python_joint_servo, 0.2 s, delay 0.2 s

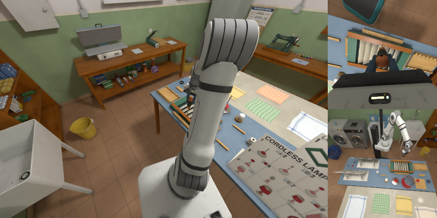R joints 30 18 115 0 47 23, 459 -225 233, 0 0 -100, 79 61 0, 31. Torso joints 603. Base. Camera -2 126 772, 63 -21 -75, -32 -95 0
arm.servo_j([0.516, 0.321, 2.000, 0.007, 0.819, 0.393])
arm.gripper.move(0.031)
torso.move(0.603)
base.move(0.000, 0.000, 0.000)

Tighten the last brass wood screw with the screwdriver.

arm.servo_j([0.514, 0.325, 2.007, -0.002, 0.811, 0.541])
arm.gripper.move(0.001)
